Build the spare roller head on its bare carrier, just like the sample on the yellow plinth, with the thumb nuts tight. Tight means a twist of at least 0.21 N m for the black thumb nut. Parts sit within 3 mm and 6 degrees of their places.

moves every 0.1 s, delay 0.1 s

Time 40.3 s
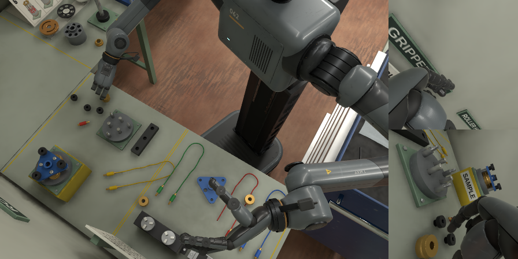C566 R405775414453588496485487402027t517516624i526576625m506544574r487540566e485706500 L501657276412486545547479586096t517513622i529394623m506393625r482393621e636677311

R500513497
R500514498
R501514499t500505500i499495500
R501513499
R501509500t500505500i499494500
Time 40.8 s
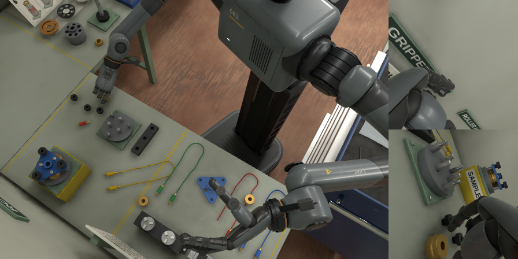C566 R405782413453588496485487402028t517515624i526576625m506544575r487540567e486710497 L501657276412486545547479586096t517513622i529394623m506393625r482393621e636677311

Rt500504500i499494500
Rt500504500i499494500
Rt500504500i499494500
Rt500501500i500498500
Rt501505499i500493498m500500499r500500499
Rt501511498i499489497m500500497r500500497
Rt501514497i499487496
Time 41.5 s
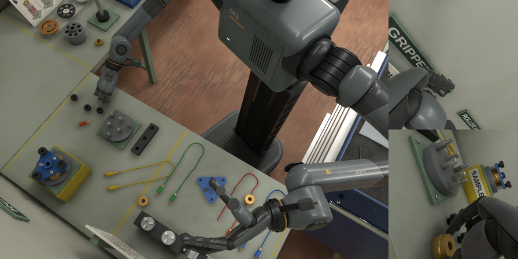C566 R406784413453588496485487402018t517521624i525568625m506544575r487540567e486712496 L501657276412486545547479586096t517513622i529394623m506393625r482393621e636677311

Rm500500497r500500497
Rt502514497i499486496m500500497r500500497
Rm500500497r500500497
Rm500500497r500500497
hold
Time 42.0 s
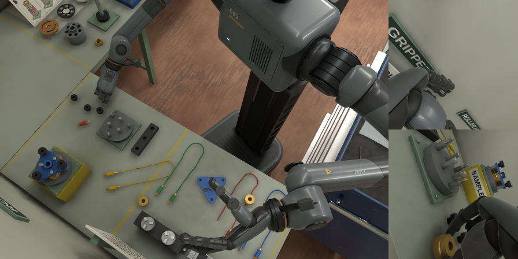C566 R405784413453588496485487402017t516522623i525567625m506544570r487540562e486712496 L501657276412486545547479586096t517513622i529394623m506393625r482393621e636677311

R499499500m500500497r500501497
hold
Rm500500497r500501498
hold
hold
R501489500m500501499r500501499
